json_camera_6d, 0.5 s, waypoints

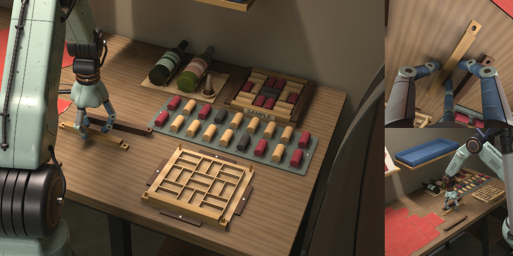R -263 1 1408, -5 81 59, 42 -52 75, 44, tips 0 -30 147, 26 15 147, -27 15 147. Base. Camera 915, 3 -78 -62
{"arm": {"position": [-0.263, 0.001, 1.408], "rotation": [-0.908, -0.283, 0.310, 0.416, -0.518, 0.747], "gripper": 0.044, "thumb": [0.000, -0.030, 0.147], "index": [0.026, 0.015, 0.147], "middle": [-0.027, 0.015, 0.147]}, "base": [0.000, 0.000, 0.000]}

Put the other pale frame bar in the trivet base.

{"arm": {"position": [-0.263, 0.007, 1.412], "rotation": [-0.908, -0.283, 0.309, 0.416, -0.520, 0.746], "gripper": 0.031, "thumb": [0.000, -0.021, 0.147], "index": [0.018, 0.010, 0.147], "middle": [-0.018, 0.011, 0.147]}, "base": [0.000, 0.000, 0.000]}
